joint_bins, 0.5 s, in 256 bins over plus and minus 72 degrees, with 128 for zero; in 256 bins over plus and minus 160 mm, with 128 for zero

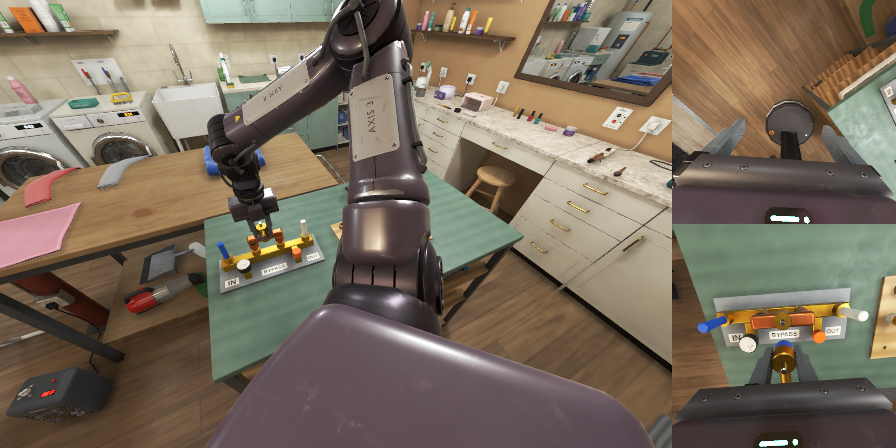R joints -20 133 -1 108 -52 29 -7, 425 -428 162, -1 0 -100, -73 -68 1, 29. L joints 144 20 -123 97 -75 49 158, 470 100 334, 0 0 -100, 0 -100 0, 110. Torso joints 740. Base. Head -70 44. Camera 83 -80 615, 24 -68 -69, -94 -34 0

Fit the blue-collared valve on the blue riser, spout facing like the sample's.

86 138 173 94 113 134 130 0 128 128 128 128 128 128 128 255 128 128 128 128 128 128
